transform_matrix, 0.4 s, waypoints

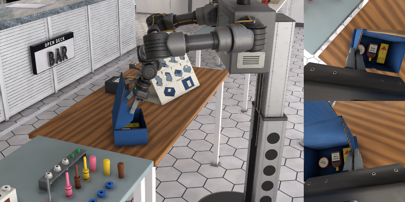R 576 -115 160, 64 9 -76, 15 -99 1, 2. L 554 108 177, 38 5 -92, 10 -99 -1, 2. Base. Camera 499 1785 924, -2 -92 -39, -100 3 -1
right matrix: 0.755 0.149 0.638 0.576 0.119 -0.989 0.089 -0.115 0.644 0.009 -0.765 0.160; gripper: 0.002
left matrix: 0.919 0.102 0.380 0.554 0.091 -0.995 0.046 0.108 0.383 -0.007 -0.924 0.177; gripper: 0.002
base: 0.000 0.000 0.000

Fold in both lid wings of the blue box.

right matrix: 0.581 0.065 0.811 0.559 0.010 -0.997 0.073 -0.109 0.814 -0.034 -0.580 0.133; gripper: 0.000
left matrix: 0.783 0.190 0.592 0.533 0.172 -0.981 0.088 0.099 0.597 0.034 -0.801 0.153; gripper: 0.001
